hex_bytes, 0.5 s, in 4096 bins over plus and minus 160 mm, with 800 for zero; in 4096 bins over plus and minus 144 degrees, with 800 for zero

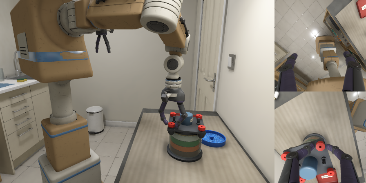R 133 297 630, 0 100 0, -81 0 59, 30, tips 0 -24 146, 0 23 147. L -221 24 1124, 0 100 0, 67 0 -75, 126, tips 0 75 146, 0 -74 147. Base. Camera 467, 0 25 97, 100 2 0

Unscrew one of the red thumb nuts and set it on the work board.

803803806801803B2EC36800800800800800800800800800800800800000800800800800800800800800800
